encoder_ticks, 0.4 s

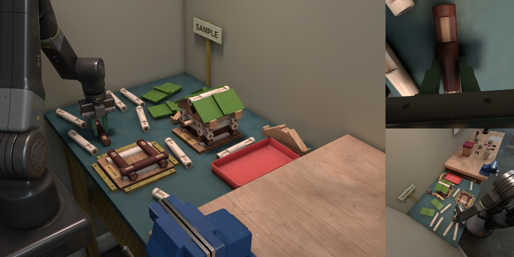R joints -45 37 108 0 35 -32, 378 228 18, 0 0 -100, 98 -21 0, 25. Torso joints 447. Base. Camera -93 -884 743, 52 67 -52, 79 -62 -1
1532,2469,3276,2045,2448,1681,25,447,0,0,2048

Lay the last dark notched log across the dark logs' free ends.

1554,2394,3280,2046,2514,1748,0,447,0,0,2048
